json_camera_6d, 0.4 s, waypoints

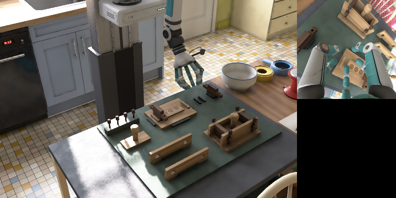R 201 -69 1515, 37 93 2, -92 37 -16, 56, tips 0 -36 147, 34 -12 147, 22 29 147, -21 29 147, -34 -11 146. Base. Camera 956, -2 -82 -57
{"arm": {"position": [0.201, -0.069, 1.515], "rotation": [0.160, -0.042, -0.986, -0.915, 0.368, -0.165], "gripper": 0.056, "thumb": [0.000, -0.036, 0.147], "index": [0.034, -0.012, 0.147], "middle": [0.022, 0.029, 0.147], "ring": [-0.021, 0.029, 0.147], "little": [-0.034, -0.011, 0.146]}, "base": [0.000, 0.000, 0.000]}

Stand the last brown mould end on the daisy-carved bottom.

{"arm": {"position": [0.315, -0.105, 1.586], "rotation": [0.148, -0.043, -0.988, -0.918, 0.366, -0.154], "gripper": 0.057, "thumb": [0.000, -0.036, 0.147], "index": [0.035, -0.012, 0.147], "middle": [0.022, 0.029, 0.147], "ring": [-0.021, 0.029, 0.147], "little": [-0.034, -0.011, 0.146]}, "base": [0.000, 0.000, 0.000]}
